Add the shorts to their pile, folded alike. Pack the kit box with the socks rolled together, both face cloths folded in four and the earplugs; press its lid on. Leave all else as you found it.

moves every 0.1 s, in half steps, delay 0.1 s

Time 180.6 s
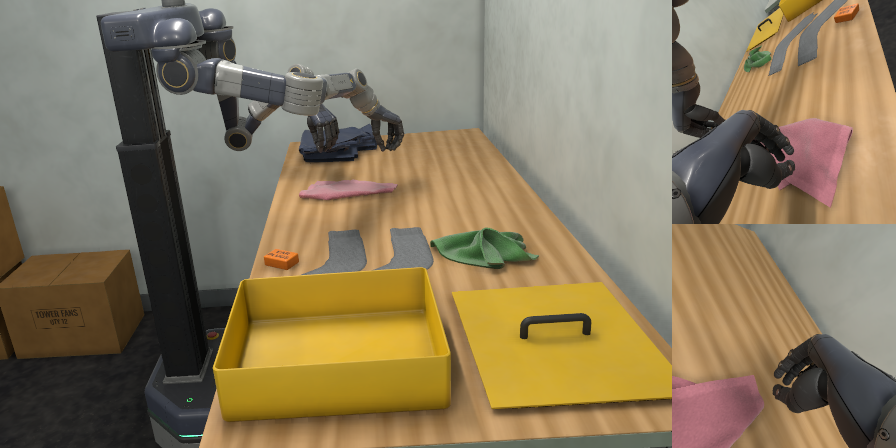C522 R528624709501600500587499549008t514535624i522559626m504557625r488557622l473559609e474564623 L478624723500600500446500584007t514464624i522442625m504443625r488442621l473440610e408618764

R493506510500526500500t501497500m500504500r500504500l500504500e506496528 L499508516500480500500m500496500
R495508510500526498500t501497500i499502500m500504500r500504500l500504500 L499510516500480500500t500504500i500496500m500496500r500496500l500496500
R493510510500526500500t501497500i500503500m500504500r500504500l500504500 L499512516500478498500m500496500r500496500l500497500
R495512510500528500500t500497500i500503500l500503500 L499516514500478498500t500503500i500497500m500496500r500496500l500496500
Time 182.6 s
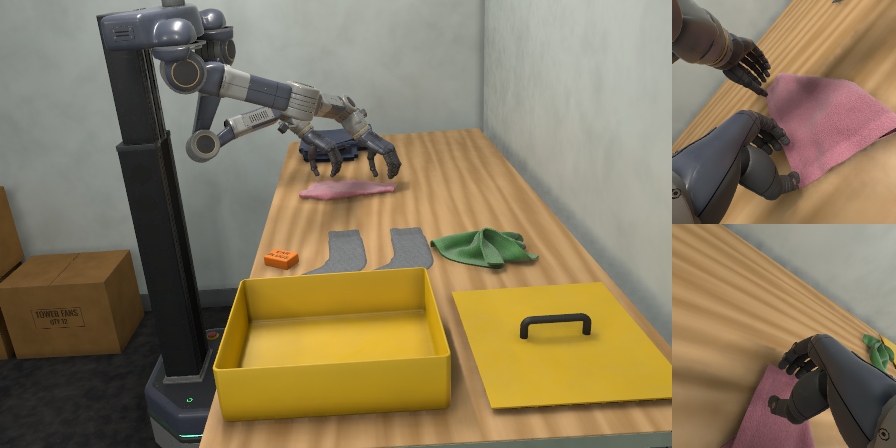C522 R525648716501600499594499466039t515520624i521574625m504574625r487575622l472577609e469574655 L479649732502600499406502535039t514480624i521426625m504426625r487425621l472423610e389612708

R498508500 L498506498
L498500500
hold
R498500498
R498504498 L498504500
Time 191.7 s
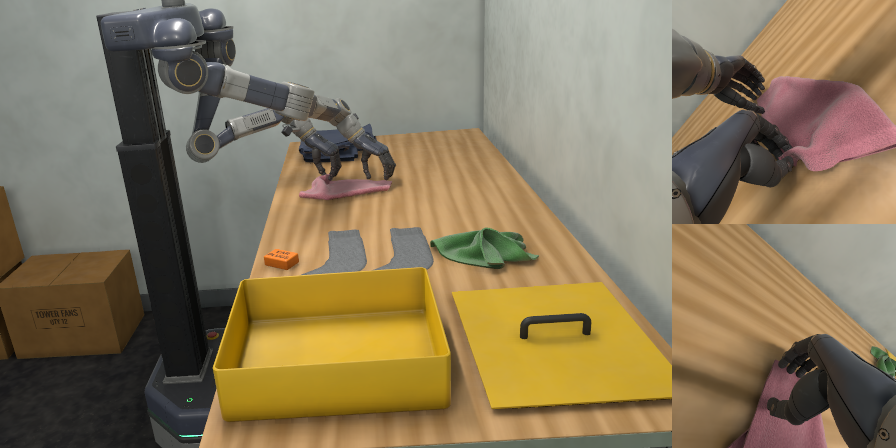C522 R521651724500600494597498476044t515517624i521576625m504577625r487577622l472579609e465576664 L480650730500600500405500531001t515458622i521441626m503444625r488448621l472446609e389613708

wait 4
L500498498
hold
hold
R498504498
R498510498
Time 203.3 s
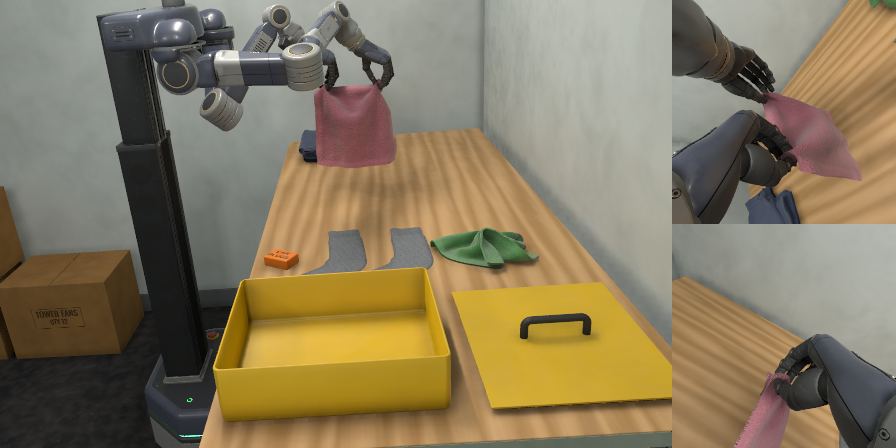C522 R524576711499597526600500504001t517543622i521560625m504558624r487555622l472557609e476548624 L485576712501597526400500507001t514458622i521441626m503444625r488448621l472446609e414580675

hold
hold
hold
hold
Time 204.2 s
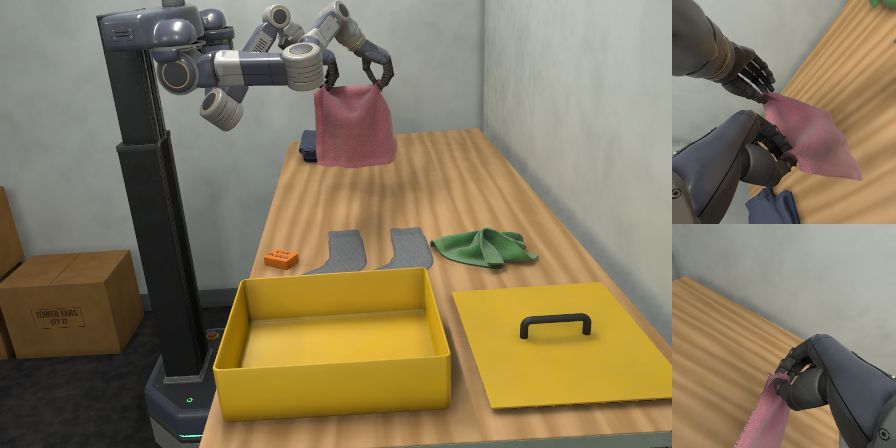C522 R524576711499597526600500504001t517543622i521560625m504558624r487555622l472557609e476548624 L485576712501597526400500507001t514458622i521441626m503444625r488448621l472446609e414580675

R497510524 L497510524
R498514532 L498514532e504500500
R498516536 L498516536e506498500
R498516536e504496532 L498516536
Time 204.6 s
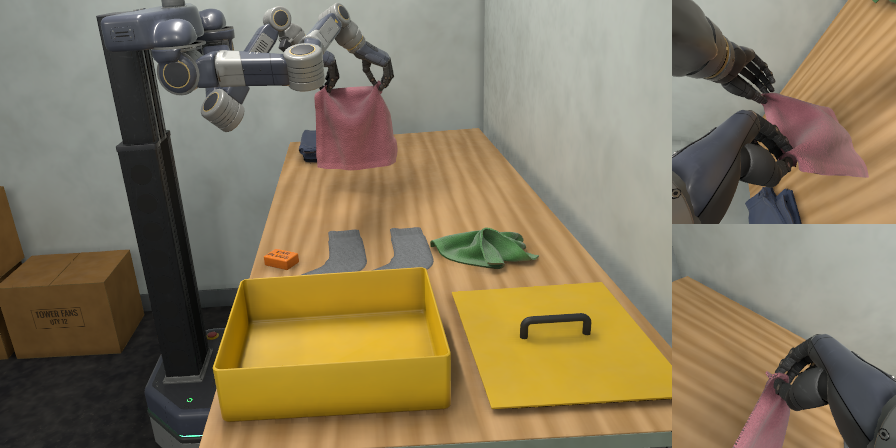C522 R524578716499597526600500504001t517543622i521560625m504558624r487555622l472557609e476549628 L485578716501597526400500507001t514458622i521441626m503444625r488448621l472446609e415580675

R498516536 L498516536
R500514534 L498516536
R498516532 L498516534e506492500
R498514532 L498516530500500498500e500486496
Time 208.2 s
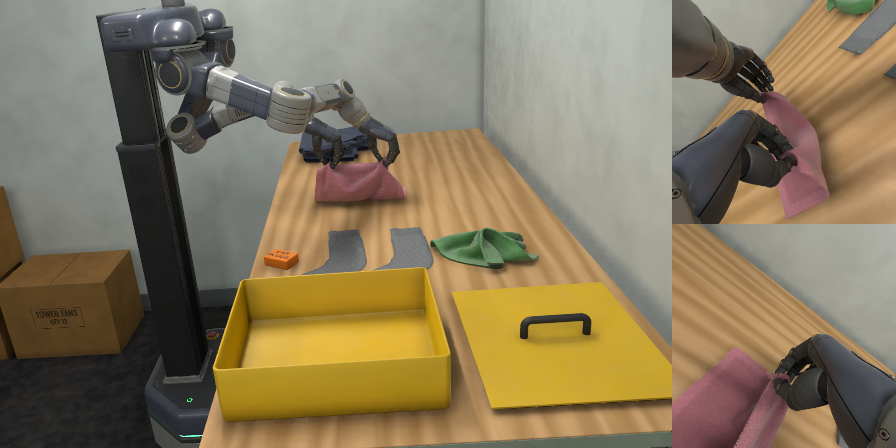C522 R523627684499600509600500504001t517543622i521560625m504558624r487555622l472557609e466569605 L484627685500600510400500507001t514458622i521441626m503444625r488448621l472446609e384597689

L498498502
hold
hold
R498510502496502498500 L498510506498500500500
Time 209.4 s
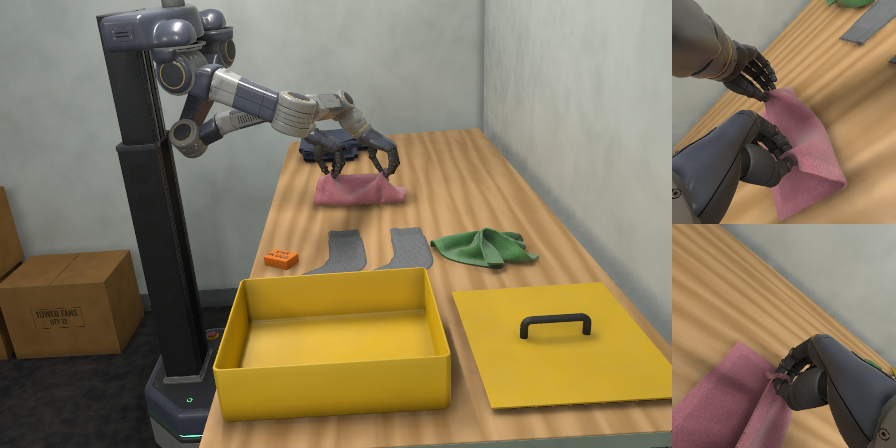C522 R524637689500600503600500496001t517543622i521560625m504558624r487555622l472557609e468574614 L485637691500600503400500509001t514458622i521441626m503444625r488448621l472446609e383603695

R502518536496504498500e511504547 L500518538
R500520536496504498500 L500520536498502500500
R500520532498504500500 L500520534498502500500
R502518530500504500500 L500518534
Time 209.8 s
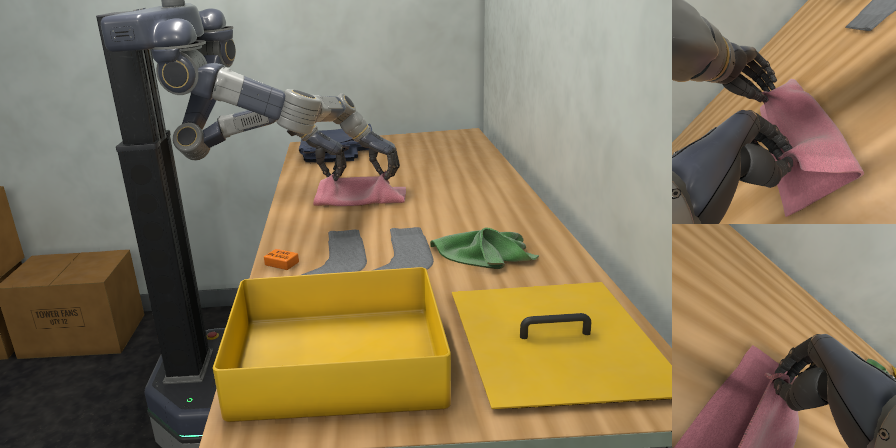C522 R524642696500600500600500493001t517543622i521560625m504558624r487555622l472556609e471574624 L485641699500600501401500511001t514458622i521441626m503444625r488448621l472446609e384606700

R502516530 L500518532
R502516530500502498500 L500518530500502500500
R502518528500504498500 L500520528
R499518524500504500500 L500520526
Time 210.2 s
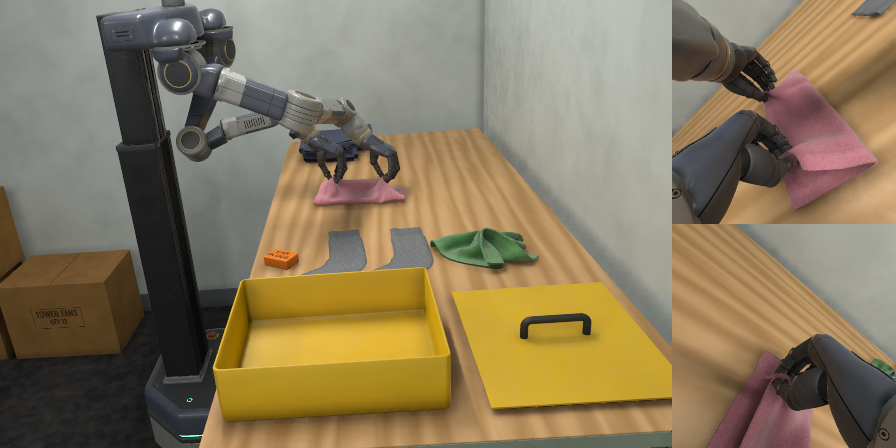C522 R525646703500600500600500491001t517543622i522560625m504558624r487555622l472556609e471576632 L486645706500600500401500512001t514458622i521441626m503444625r488448621l472446609e384609704

R499520520 L499520522
R499520516500502500500 L497522518
R499518512e499502522 L497522516
R498512508 L499512510
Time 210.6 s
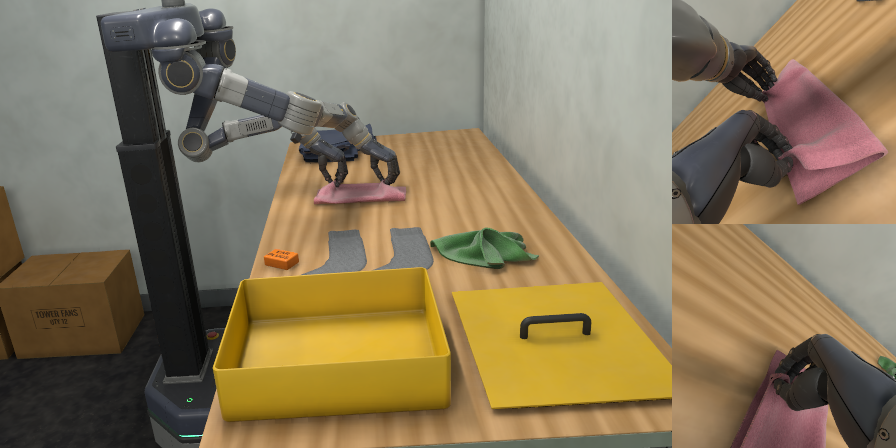C522 R525650707500600500599500489001t517543622i522560625m504558624r487555622l472556609e470578638 L486650711500600500401500512001t514458622i521441626m503444625r488448621l472446609e384611707

hold
hold
R498498498
hold
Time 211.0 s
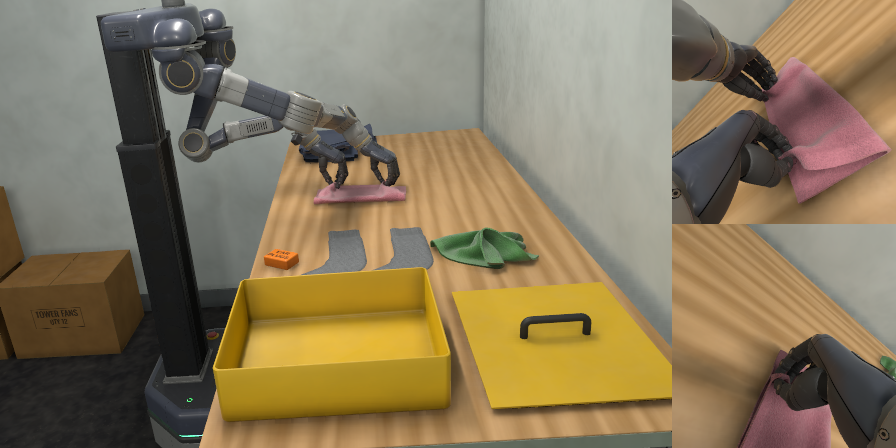C522 R525652707500600500599500489001t517543622i522560625m504558624r487555622l472556609e470578640 L486651712500600500401500512001t514458622i521441626m503444625r488448621l472446609e384612708

hold
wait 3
R502498498 L494500500t503487495i500512496m501504498
R504498498 L492500500t502495499i500507498m501501500r500497500l500496500
R504498500t500507497i499491497m500498499r500501500l500502500 L492500500t501504501i500502499m500498500r500493500l500494500
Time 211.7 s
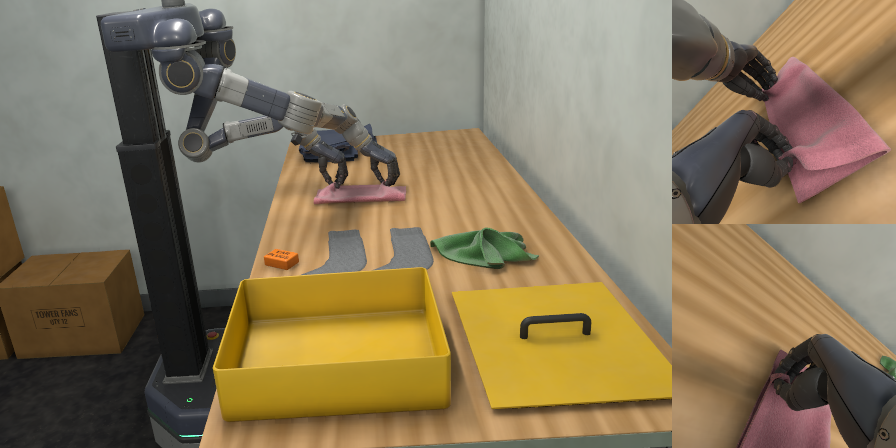C522 R525652707500600500599500489001t517543622i522560625m504558624r487555622l472556609e470578640 L486651712500600500401500512001t514458622i521441626m504443625r488448621l472446609e384611708

R504498500t499496501i499498499m500501500r500505500l500506500 L494500500t500509502i499498499m500496500r500491500l500491500
R504500498t498490502i500502500m500503501r500507500l500507500 L494500500t501510501i499498499m500496499r500493500
R504500498t499488502i500504500m500505501r500507500l500507500 L492500500t501509501i500497500r500495500l500495500
R502500500t499488502i500506501m500505501r500506500l501506500 Li500496500m500496500r500496500l500495500
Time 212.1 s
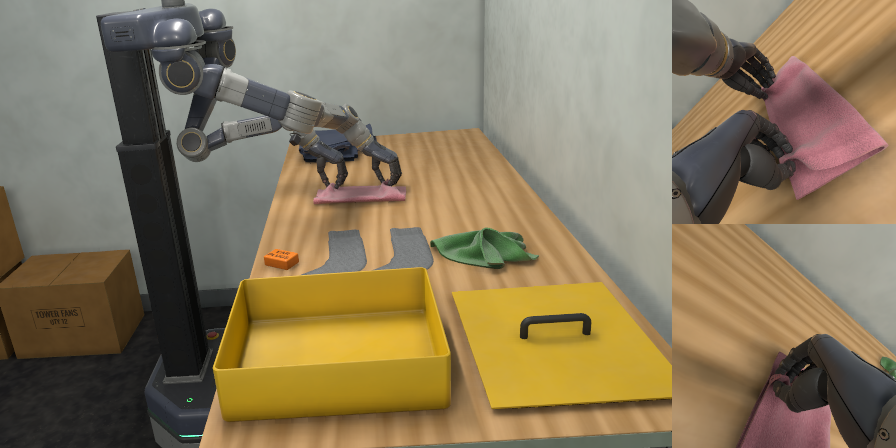C522 R527651707500600500599500489006t516539623i521560625m504560625r487559622l472561609e470578640 L485651712500600500401500512012t515466624i521439625m504438625r488439621l472438609e383611707

R502498500i500504500 L494498500t500504500i500496500r500496500l500495500
R502498500t500495500i500504500m500504500r500504500l500504500 L492500500t500503500i500496500m500496500r500496500l500496500
R504500500r500503500l500503500 L492500500t500503500i500497500m500497500r500496500l500496500
R504500500t500497500i500504500m500504500r500504500l500504500 L494500500t500503500i500497500m500496500r500496500l500496500
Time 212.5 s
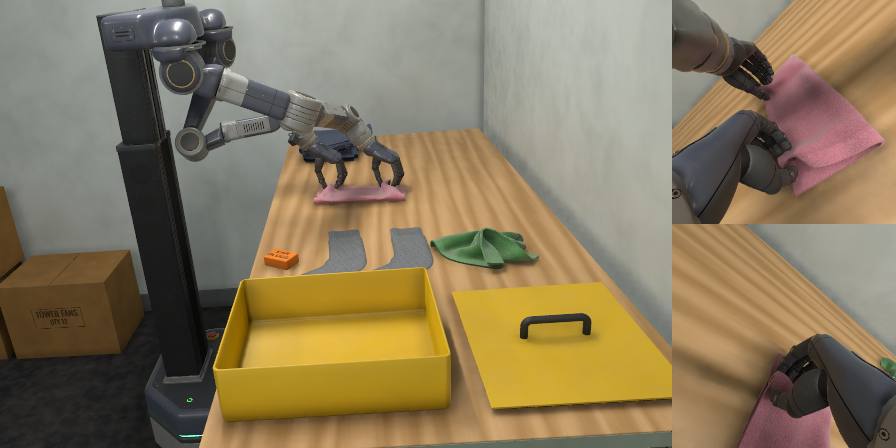C522 R528652707500600500599500489023t515527625i521566625m504565626r487565622l473567609e470578640 L484652712500600500401500512023t515472624i521434625m504434625r487434621l472432610e382610707

Rt500497500i500503500m500503500r500504500l500504500 L494500500t500503500i500497500m500497500r500496500l500496500
R502498500t500496500i500504500m500504500r500505500l500505500 L494500500t500504500i500496500m500496500r500496500l500496500
R504498498i500503500 L492498500t500504500r500497500
R504498498t500496500i500504500m500505500r500504500l500504500 L492498500t500505500i500496500m500496500r500496500l500496500
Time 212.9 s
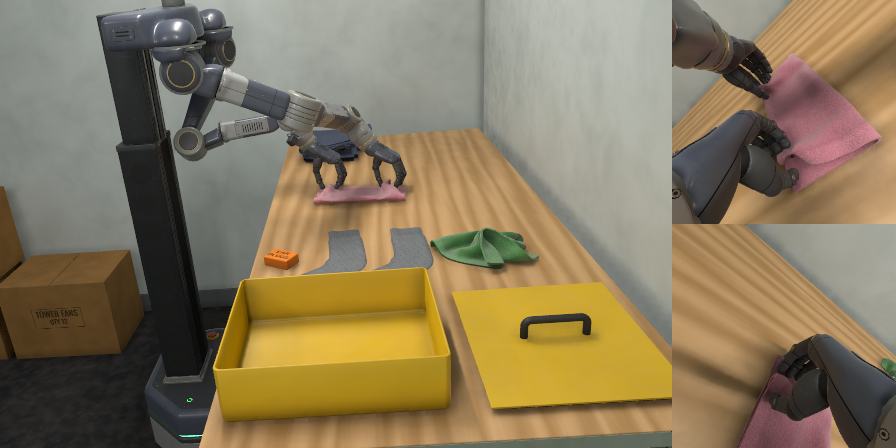C522 R529652707500600500599500489031t515524624i521570625m504570625r487571622l472573609e470578641 L483652712500600500401500512031t515476624i521430625m504430625r487429621l472427610e381610707

R504500500t500497500i500503500l500503500 L494500500i500497500m500497500
R504500500t500495500i500505500m500505500r500504500l500504500 L494500500t500505500i500495500m500496500r500495500l500496500
R502496500l500503500 L494498500t500503500m500497500r500497500
R500478500i500502500 L496484500
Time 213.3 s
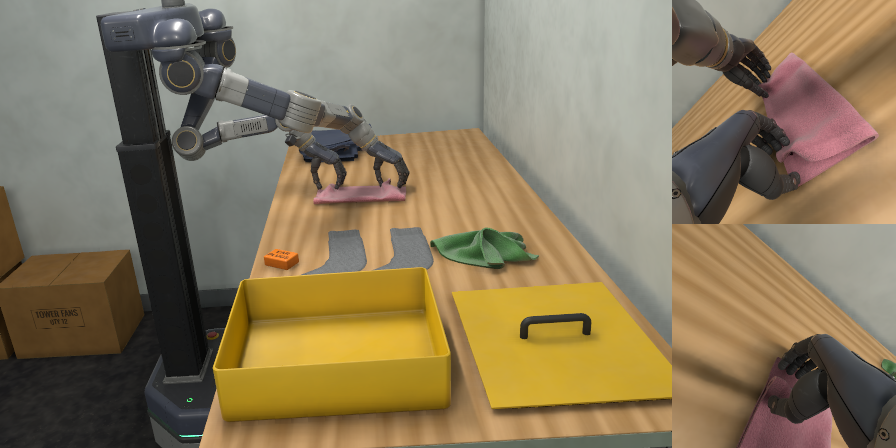C522 R530652707500600500599500489041t515519624i521575625m504575626r487575622l472577609e470578641 L481652712500600500401500512041t515481624i521425625m504425625r487425621l472423610e380609707

R498460500 L496470500
R498452498 L498464500
R498452498e511476487 L498462500e514502495
R498452494500496500500e511474483 L498460502500502500500e516502495
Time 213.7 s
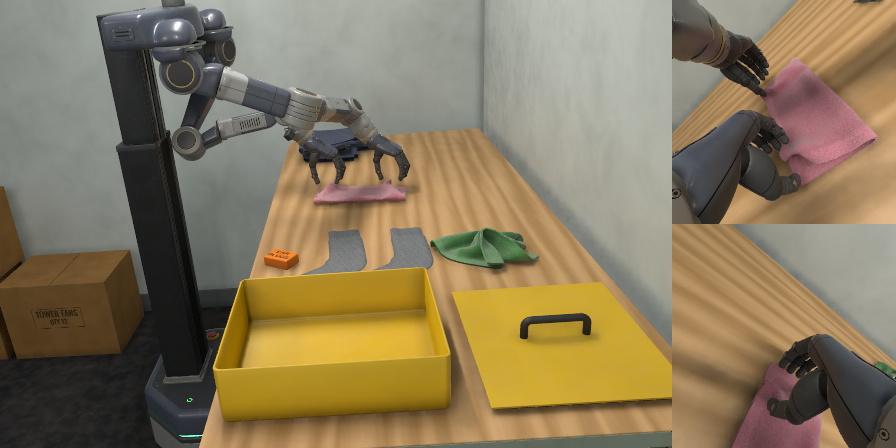C522 R530645707500600500599500489045t515517624i521577625m504577626r487577622l472579609e471576639 L481647712500600500401500512044t515483624i521423625m504423625r487423621l472421610e380610707

R495454488500492500500e506482472 L498460502
R493456480500492500500e504484464 L500460504500502500500
R490458473500492500500e504482458 L503458510500504500500
R490458463500492500500 L505458516500504500500
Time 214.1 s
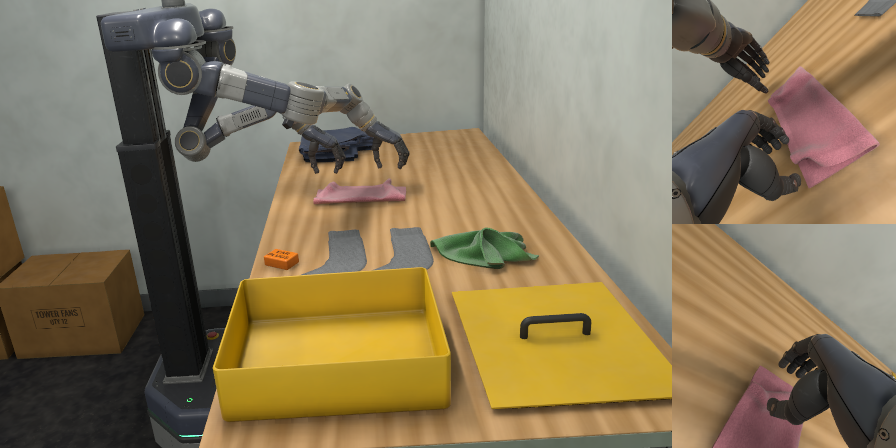C522 R529635704500600500600500493045t515517624i521577625m504577626r487577622l472579609e473571633 L481638712500600500401500513045t515483624i521423625m504423625r487423621l472421610e383610706

R487462455500492500500 L505460518500504500500
R487464449500490500500 L507462522500504500500
R485468443500490500500 L509464525500504500500
R484472439500492500500e484486433 L510468529
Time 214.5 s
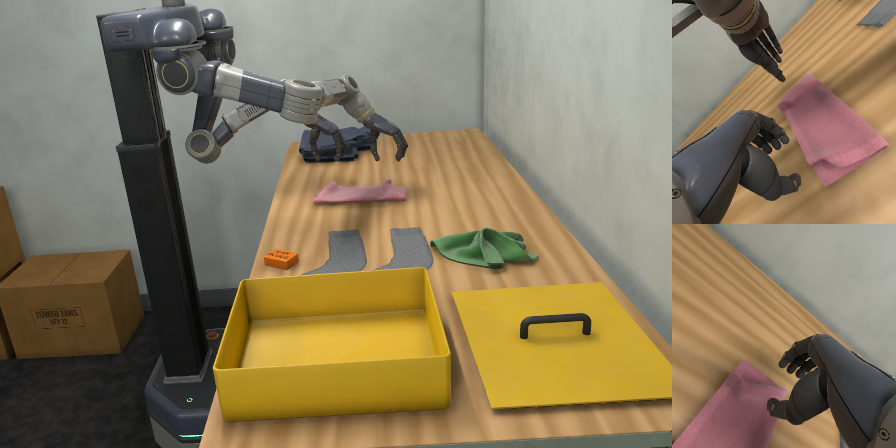C522 R527627695501600500600499500045t515517624i521577625m504577626r487577622l472579609e472568621 L483629716500600500401500516045t515483624i521423625m504423625r487423621l472421610e391613708

R484476439500492502500e482484435 L510470529500502500500
R482482439500492502500e476490437 L510472527498504500500
R485486443500494500500e475494443 L508474526
R490492467 L505484516
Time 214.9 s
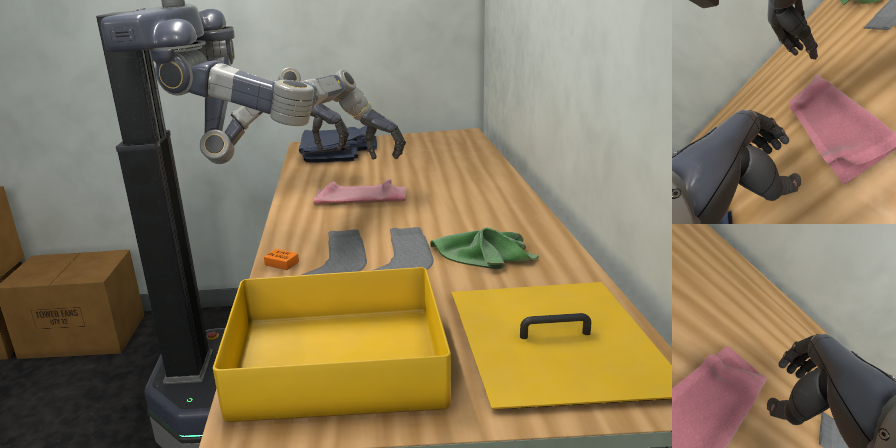C522 R524621681500600500600500506045t515517624i521577625m504577626r487577622l472579609e468566606 L486622723500600500402500518045t515483624i521423625m504423625r487423621l472421610e402613707

R495498490
L498500502
hold
hold
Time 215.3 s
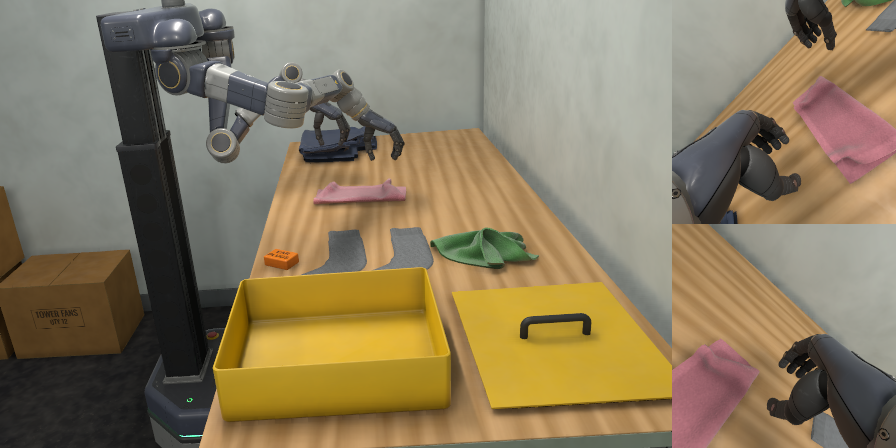C522 R523621676500600500600500507045t515517624i521577625m504577626r487577622l472579609e466565601 L486620725500600500402500519045t515483624i521423625m504423625r487423621l472421610e405613706

hold
R502504530r500501500l500501500 L495512486t500501500m500499500r500499500l500499500
R508512562500502500500t500499500i500501500 L494526472500498500500i500499500
R509520578500504500500 L494532468
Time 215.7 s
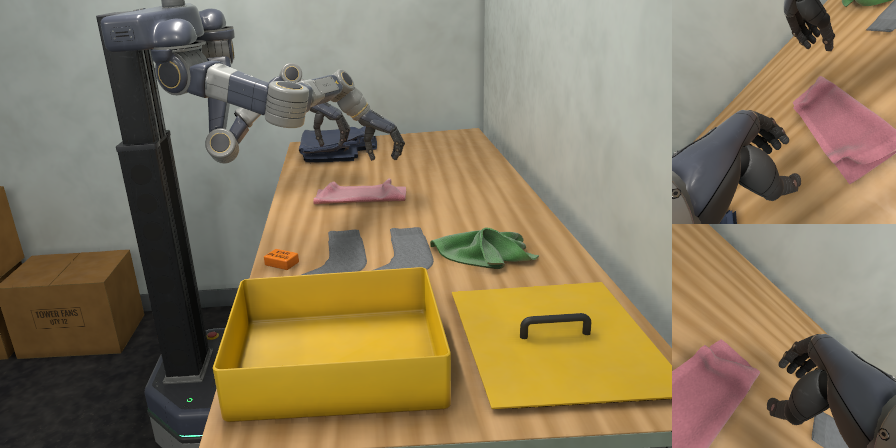C522 R524621679500600500600500507045t515517624i521577625m504577626r487577622l472579609e467566603 L486621723500600500402500518045t515483624i521423625m504423625r487423621l472421610e403613706

R510524576498504500500m500501500r500501500l500501500e527506577 L492536470500496500500t500501500m500499500r500499500l501499500
R508530570500504500500e520506573 L492538470
R508534564500506498500t500499500i500501500r500501500l500501500e512514569 L492542470500496500500t500502500i500499500m500499500r500499500l500498500
R507540556500506498500e506518566 L494544474500496500500r500499500
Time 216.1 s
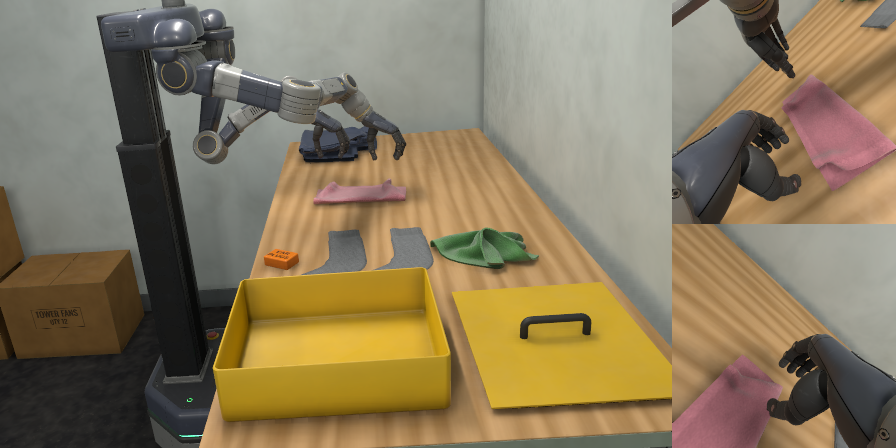C522 R526627695499600500600501504047t515516624i521578625m503578626r487578622l472580609e472568620 L485629716500600500401500516047t515484624i521422625m504422625r487422621l473420610e394614709

R505544548t500499500i500501500m501501500r500501500l500501500e501520556 L495544480500496500500i500499500m500499500r500499500
R504548536500504500500e497520544 L495544488500496498500
R501550524500506500500e496518540 L498546492500496498500t500499500i500501500m500501500r500501500l500501500
R501548512 L498544496i500501500m500501500
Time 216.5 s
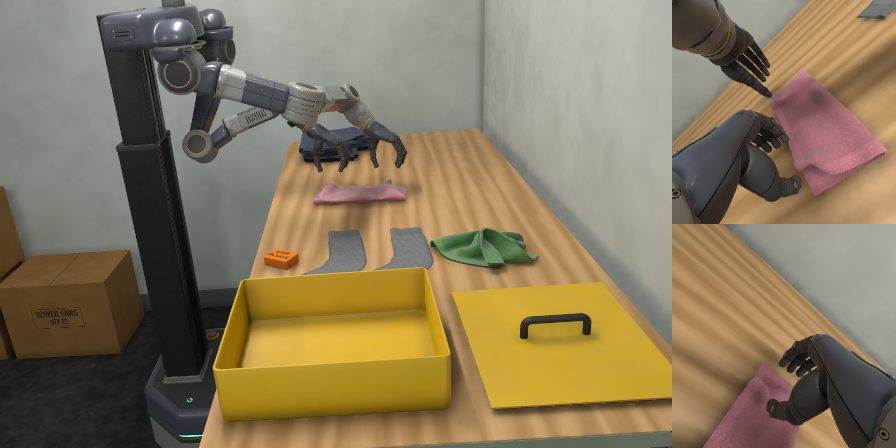C522 R528637706499600500600501500048t515515624i521579625m504579626r487579622l472581609e473572633 L485639712500600500401500513049t515485624i521421625m504421625r487421621l472418610e386613709

R498550504t500501500m500499500r500499500l500499500 L498544500m501500500l500502500
R498552500t501506500i500497500m500498500 L498542500t500494500i500503500m500501500
R498548500t500501500i499500500m500499500l500499500 L498536500t500499500i500501500
R498530500i500499500 L498520500
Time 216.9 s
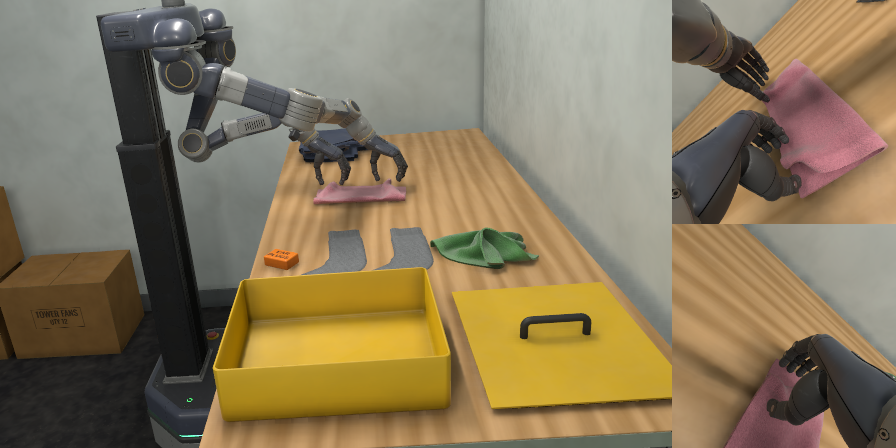C522 R528648707499600500600501499046t515517624i521578625m504578626r487579622l472581609e471577637 L485649712500600499401500512046t515483624i521423625m504422625r487422621l472420610e383612710

Rt500498500 Li500499500
hold
Rt500504500i500496500m500495500r500495500l500496500 Lt500496500i500504500m500504500r500504500l500502500
Rt500505500i500495500 Lt500495500i500505500m500505500r500505500l500503500
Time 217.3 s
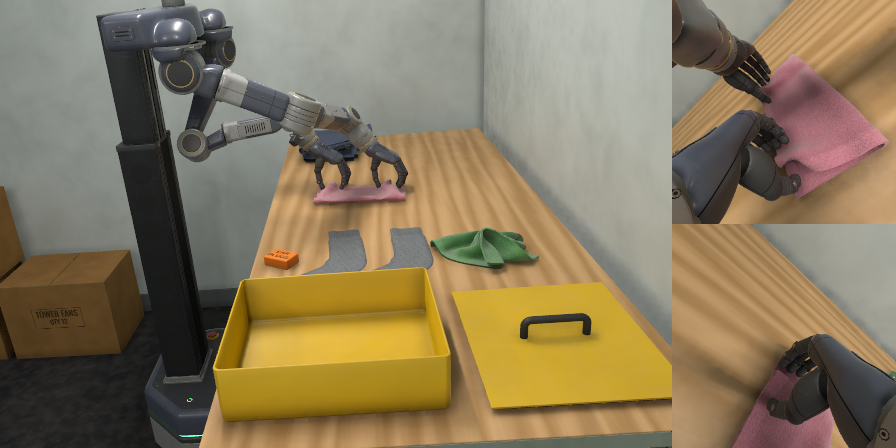C522 R528652707500600500600500499045t515517624i521577625m504577626r487578622l472580609e470579638 L485652712500600500401500512045t515483624i521423625m504423625r487422621l472421610e383612710

Ri500495500m500494500r500494500l500496500 Lt500495500i500505500m500505500r500505500l500503500
Rt500504500i500495500m500494500r500494500l500495500 Lt500496500i500505500m500505500r500505500l500503500
Rt500504500i500495500m500494500r500494500l500495500 Lt500496500i500505500m500505500r500505500l500504500
Rt500504500i500495500m500494500r500494500l500495500 Lt500496500i500505500m500505500r500505500
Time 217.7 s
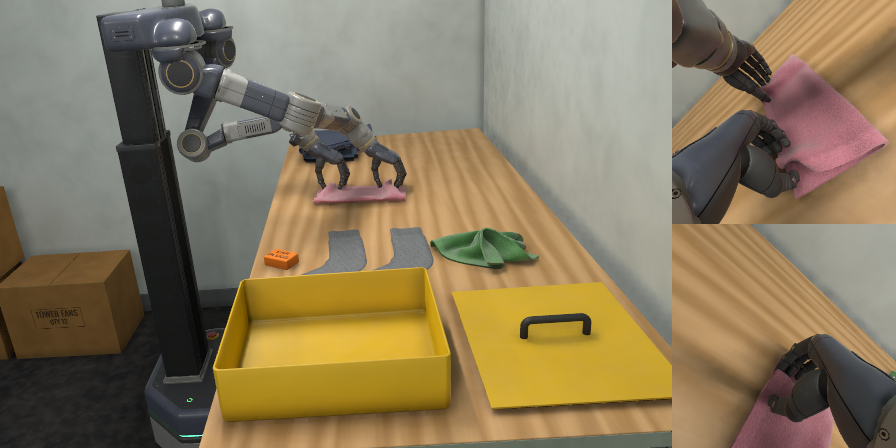C522 R528652707500600500600500499033t515522625i521570625m504569626r487570622l472574609e470579638 L485652712500600500401500512033t515478624i521430625m504429625r487429621l472425610e383612710

Rt500505500i500495500m499494500r500494500l500495500 Lt500496500i500505500m500505500r500505500l500504500
Rt500505500i500495500m499494500r500494500l500495500 Lt500495500i500505500m500505500r500505500l500505500
Rt500505500i500495500m500494500r500494500l500495500 L498500500t500495500i500505500m500505500r500505500l500505500
Rt500506500i500495500m500494500r500494500l501494500 Lt500495500i500505500m500505500r500505500l501506500
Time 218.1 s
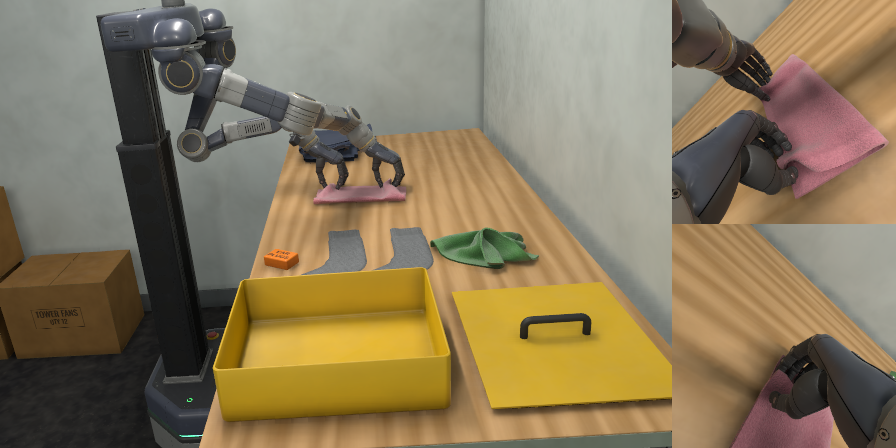C522 R528652707500600500600500499021t515526625i521564625m504562626r487563622l472567609e470579638 L485652712500600500401500512021t515472625i521436626m504436625r487435621l472430610e383612710

Rt500506500i500495500m500494500r500494499l501494500 Lt500495500i500506500m500505500r500505500l501506500
Rt500506500i500495500m500494500r500494499l500494500 Lt500495500i500506500m500505500r500505500l500506500
Rt500507500i500495500m500494500r500494500l500495500 Lt500495500i500506500m500505500r500505500l500506500
Rt500508499i500494500m500494499r500495500l500494500 Lt500495500i500507500m500506500r500505500l500506500
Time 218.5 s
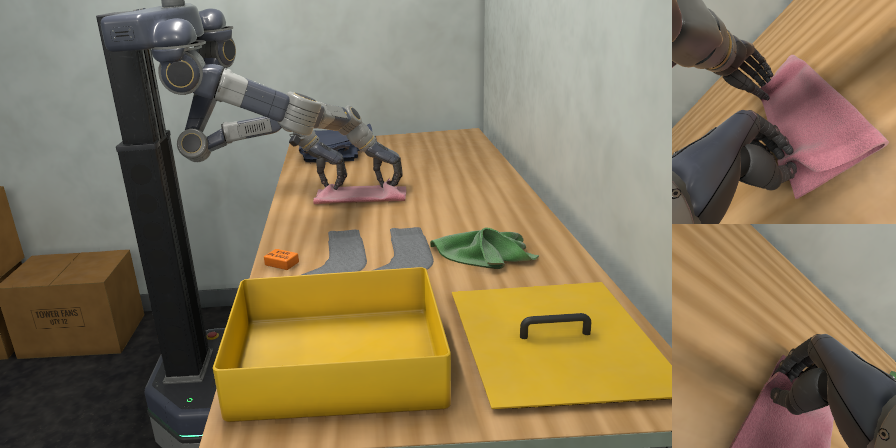C522 R528652707500600500600500499010t515531625i521558626m504554626r487555621l472560609e470579638 L485652712500600500401500512010t515466625i521442626m504441626r487441621l472438610e383612710

Rt500509499i500494500m500493499r500495500l500494500 Lt500494499i500507499m500506499r500505500l500506500
Rt500505499i500493499r500494500l500494500 Lt500494499i500509498m500507499r500505500l500506499
Ri500493498l500494500 Lt500493500m500507499r500505500l500506499
Rt500509498i499496499 Lt500497499i500504499m500508499r500505500l500506500
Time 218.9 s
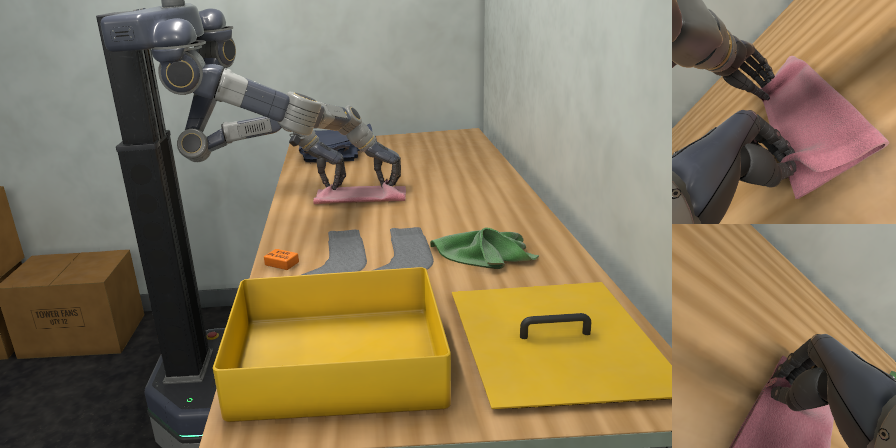C522 R528652707500600500600500499004t515532626i521553626m503549626r487548622l472553610e470579638 L485652712500600500401500512004t515465625i522447626m504445627r487448622l472446609e383612710

Rt501515496i499495498m501497498 Lt500494498i499505498m501504498r500505500l500505500
Rt501519494i499493497m501496497 Lt500488496i499508497m501506497
Rt502520494i499492497 Lt501483496i499510497m501506497
Rm500495498 Lt501482495i499511496m500507497
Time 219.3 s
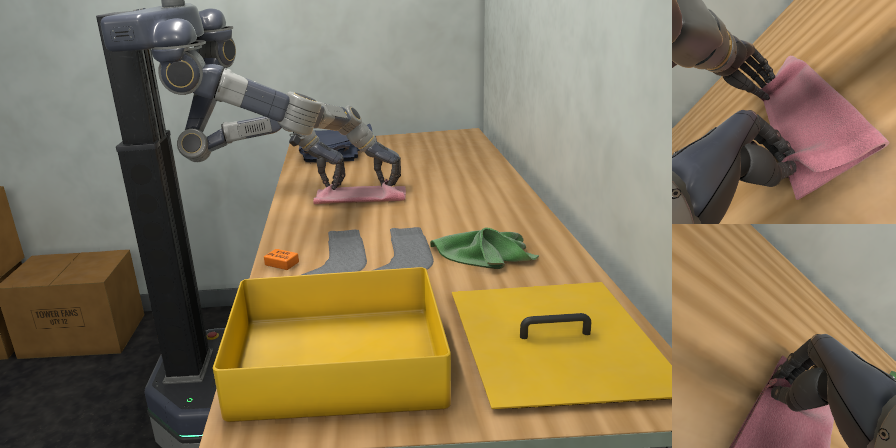C522 R528652707500600500600500499002t515534626i521552626m504549626r487547622l472549610e470579638 L485652712500600500401501512003t515465625i522447626m504446627r487453622l472451609e383612710

hold
hold
R498490496500500496500 L496492498500500502500
R498482494500500492500 L498482496502500504500
R500476494499500490500 L498476494502500506500
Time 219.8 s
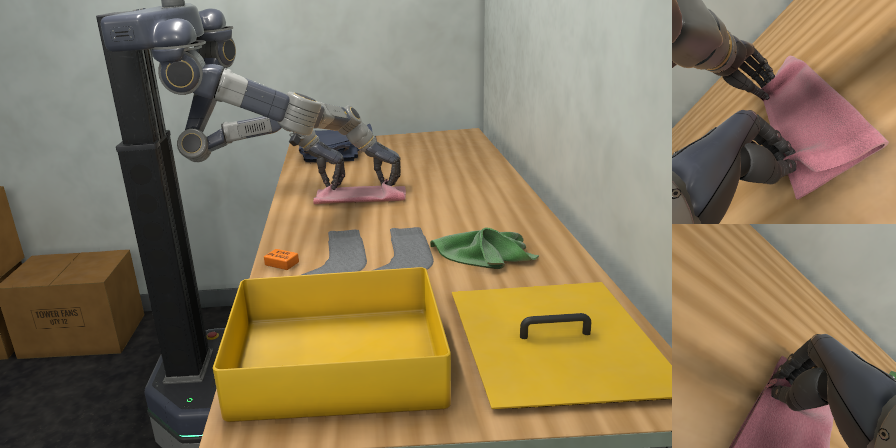C522 R528651707501600500600499499002t515534626i521552626m503549626r487547622l472549610e470579637 L485651711500600500401500512001t515463626i522447626m503446627r487453622l472451609e383612710

R500474494501500490500e505488488 L498476494500500506500
R500472494501500490500 L498474494
R498472494499500490500 L496472494500500504500
R498472494499502488500 L496474494500500506500
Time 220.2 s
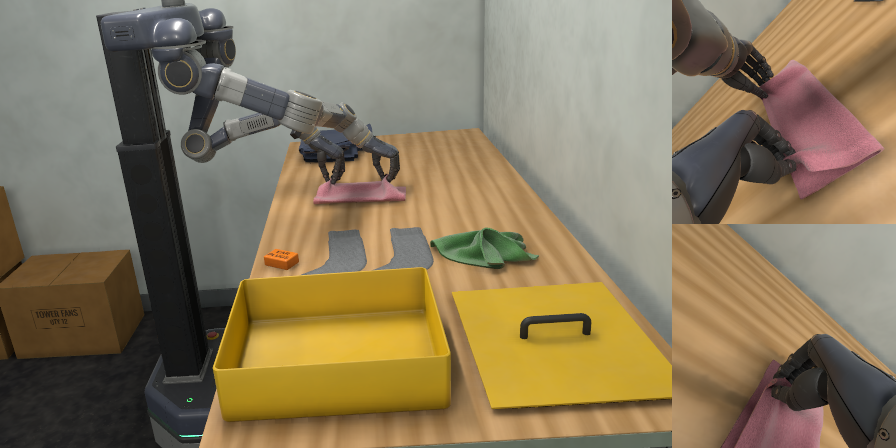C522 R528646706508600500600492499002t515534626i521552626m503549626r487547622l472549610e471577634 L485646710496600500401496512001t515463626i522447626m503446627r487453622l472451609e386613710

R500472494499502488500 L496476494500500506500
R502474494499500490500 L496476494500500506500
R502478494500500492500 L496480496
L496488498
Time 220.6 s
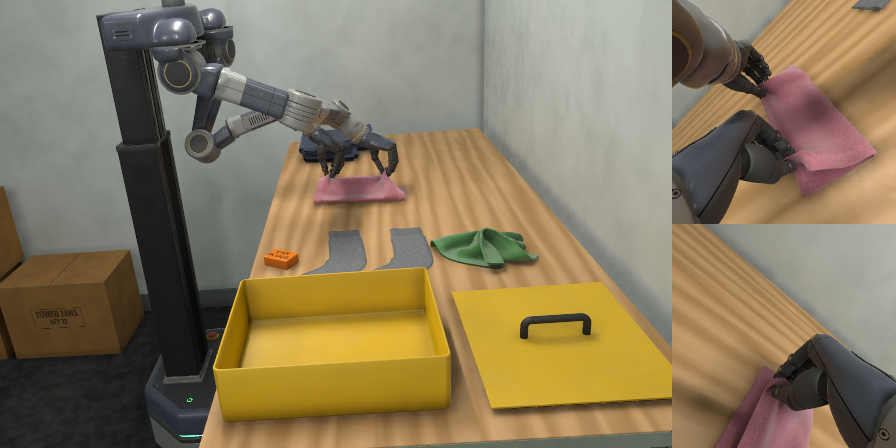C522 R528641705515599500599485499002t515534626i521552626m503548626r487547622l472549610e471576631 L484641709492600501401492512001t515463626i522447626m503446627r487453622l472451609e390613708

R500494498 L496496498500500502500
hold
L496500500
hold
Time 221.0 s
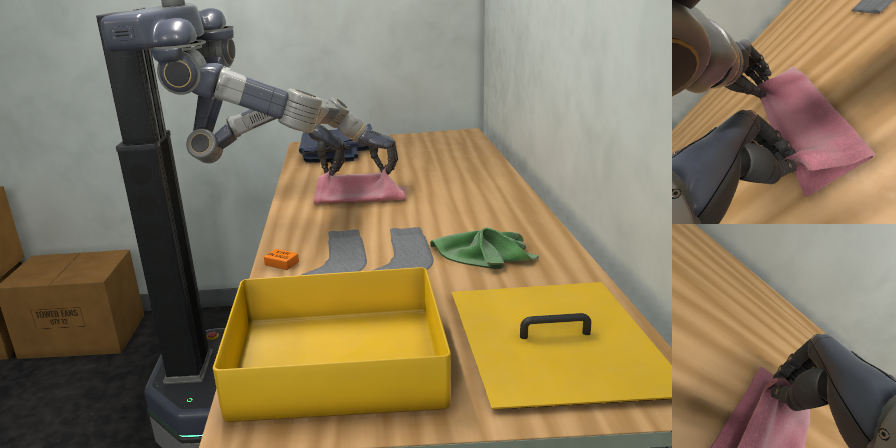C522 R528640704517599500599483498002t515534626i521552626m503548626r487547622l472549610e471575631 L484639709492600501401492512001t515463626i522447626m503446627r487453622l472451609e391612707

Rt501514496i500495498m501499498r500503500l500502500 Lt501488496i498507497m501504497r500497500l500497500
R502496500t500508498i500501499m501505499r500508500l500506500 Lt500495498i498501499m501500498r500492500l500494500
Rt500503498i500505499m500509499r500510500l500509500 Lt500500499i499496499m501497498r500493499l502494500
Rt500502499m500508500r500508500l500506500 Lt500502499m501497498r500491500l501493500
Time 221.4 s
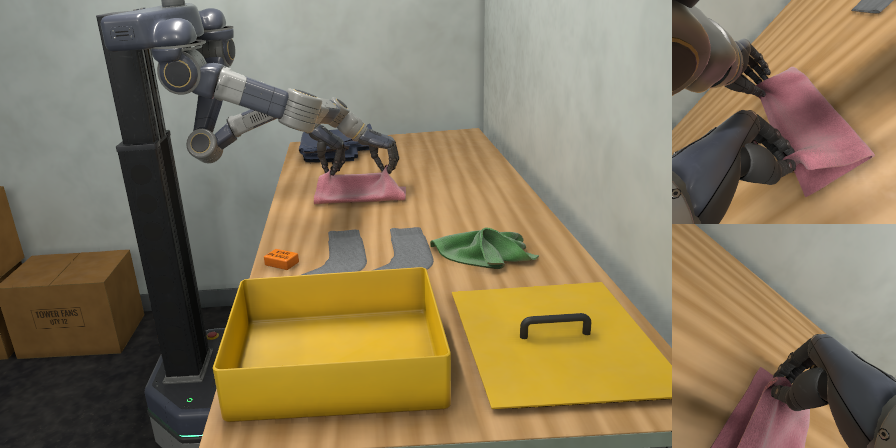C522 R528639704517599500599483498004t515534626i521555626m504552625r487552622l472553609e471575631 L484639709491600501401491512003t515463625i521444627m503444627r487449621l472447609e391612707

Ri500503499m500506500r500505500l500505500 Li500498498l500494500
Rt500502499m500502500l500503500
Rt500502499 Li500499500r500499500
Rt500498499i500503500m500502500r500503500l500504500 Lt500503500i500497500m500497500r500497500l500496500
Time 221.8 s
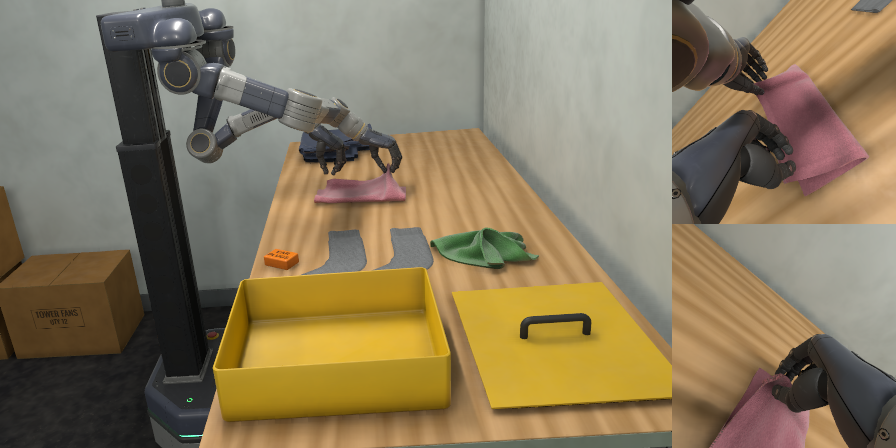C522 R528639704517599500599483498008t515536624i521558625m504559625r487558622l472560609e471575631 L484639709491600501401491512008t515464624i521442625m504442625r487442621l473441609e391612707

Rt500497500 L498498502l500496500
Li500498500
hold
Rt500496500i500503500m500504500r500504500l500504500 Lt500504500i500496500m500497500r500496500l500496500
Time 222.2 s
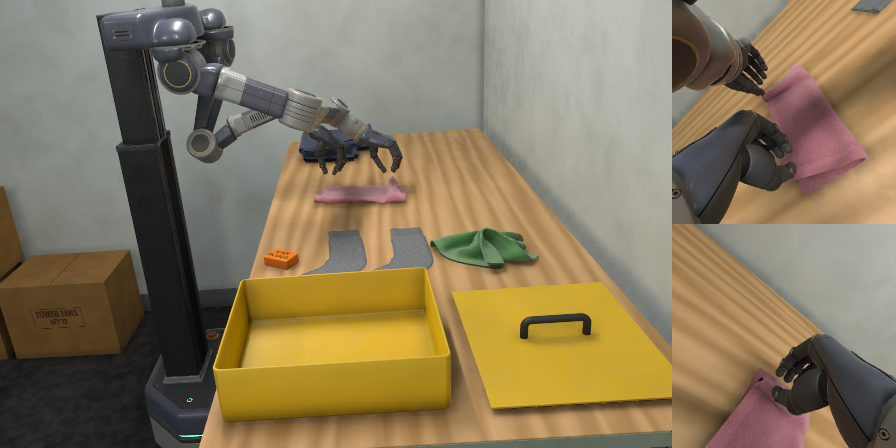C522 R528639704517599500599483498012t515533624i521561625m504561625r487561622l472563609e471575631 L484639709491600501401491512013t515467624i521439625m504439625r487439621l473437609e391612707

R498498500 Li500497500
L498498500
R498498502
Rt500496500i500504500m500503500r500504500l500503500 Lt500503500i500496500m500496500r500497500l500497500
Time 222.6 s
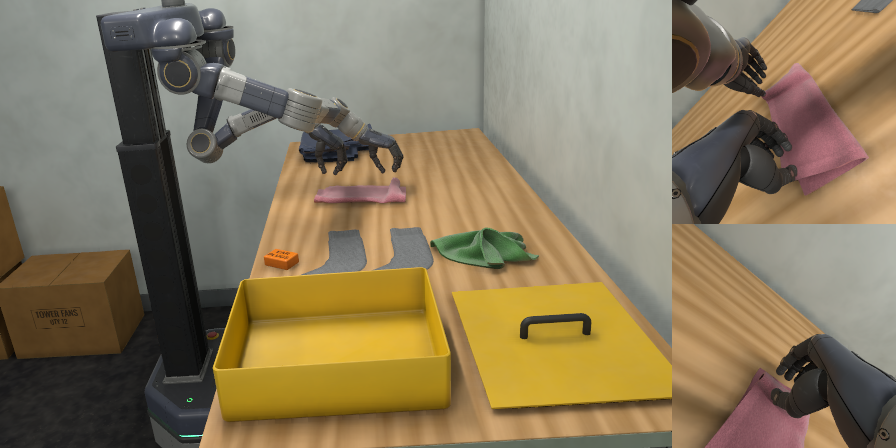C522 R528639704517599500599483498019t515530624i521564625m504564625r487565622l472567609e471575631 L484639709491600501401491512019t515471624i521436625m504436625r487435621l472433609e391612707

Rm500503500
R498496500 L498498502
hold
Rt500496500i500503500m500504500r500503500l500504500 Lt500504500i500496500m500496500r500496500l500496500
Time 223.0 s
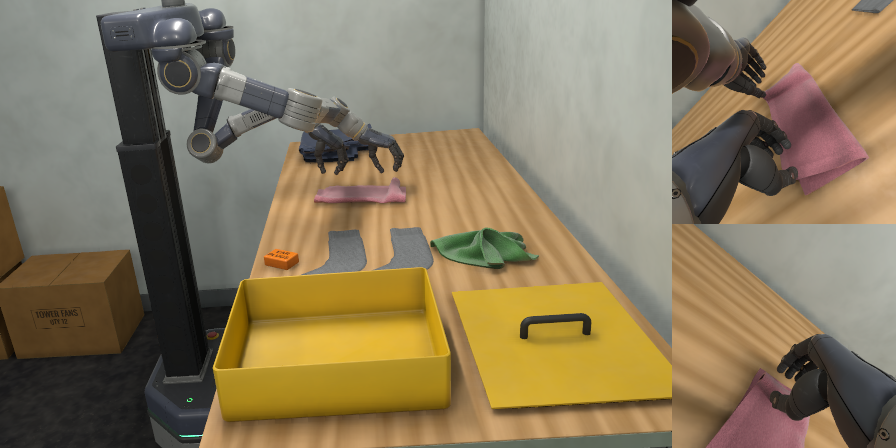C522 R528639705517599500599483498026t515526624i521568625m504567625r487568622l472569609e471575631 L484639709491600501401491512026t515473624i521432625m504433625r487432621l472430609e391612707

hold
hold
hold
Rt500496500i500504500m500504500r500504500l500504500 Lt501504500i500497500m500497500r500496500l500496500
R498498502 L498498500
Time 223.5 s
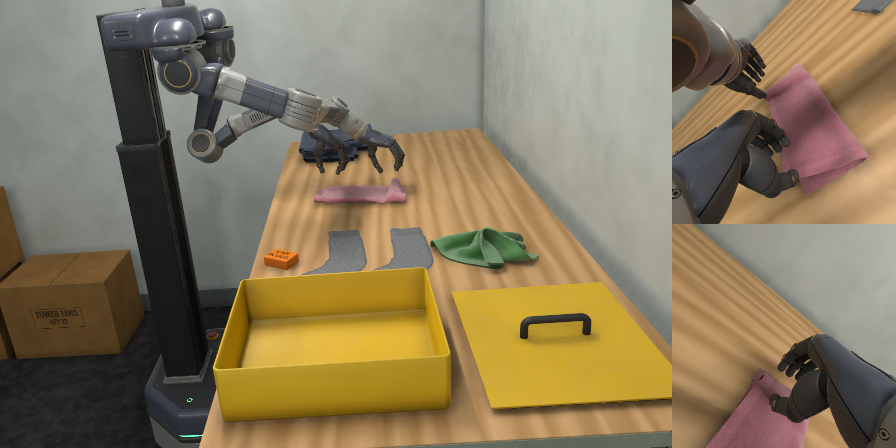C522 R528639705517599500599483498033t515523624i521570625m504571625r487571622l472573609e471575631 L484639709491600501401491512033t514477624i521429625m504429625r487429622l472427609e391612707

hold
hold
Rt501496500i500504500m500503500r500503500l501504500 Lt500504500i500496500m500496500r500497500l500497500
L498498502
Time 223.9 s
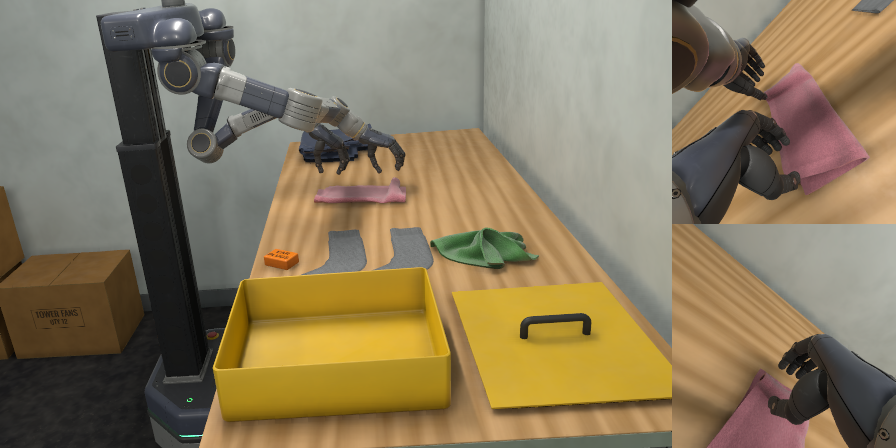C522 R528639705517599500599483498040t514519624i521574625m504575625r487575622l472577610e471575631 L484639709491600501401491512039t515480624i521426625m504426625r487425622l472423609e391612707

R498496500
hold
Rt500497500i500503500m500504500r500504500l500503500 Lt500504500i500497500m500497500r500496500l500496500
L496498500m500497500
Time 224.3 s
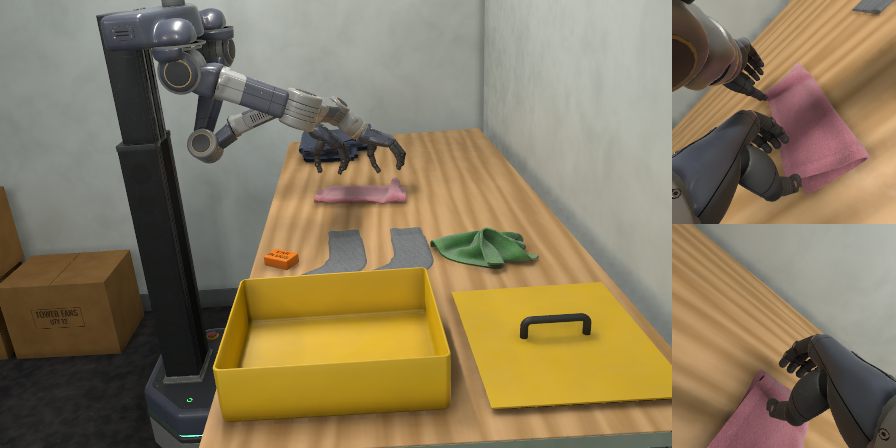C522 R528638705517599500599483498047t515516624i521578625m504578625r487578622l473581610e471575631 L484638709491600501401491512047t515484624i521422625m504422625r487422622l472420609e392612707

hold
hold
Rt500496500i500504500m500503500r500504500l500503500 Lt500504500i500496500m500496500r500497500l500497500
R498498502m500503500l500504500
L498498502r500497500
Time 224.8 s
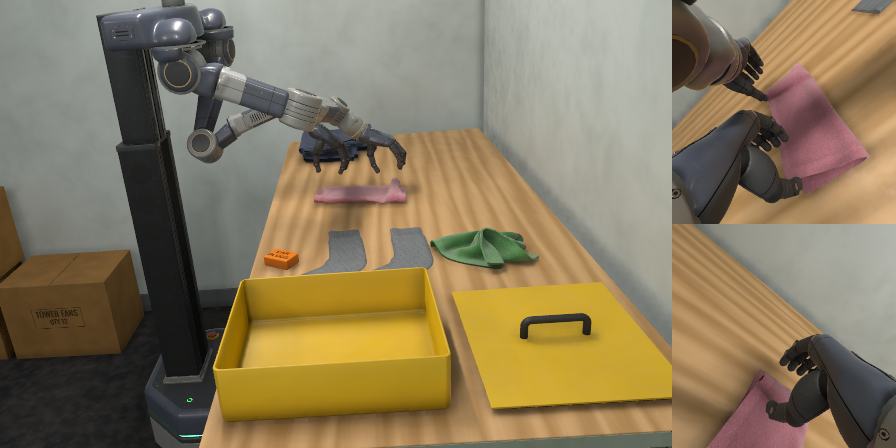C522 R528638705517599500599483498054t515512624i521581625m504582625r487582622l473584610e471575631 L484638709491600501401491512054t515488624i521419625m504419625r487418622l472416609e391612707

Ll500499500
L498498500
hold
hold
R506502498501502510500t500501500i500499500m500499500r501499500l499500500 L504506500500502496500t500497500i500502500r500504500l501504500
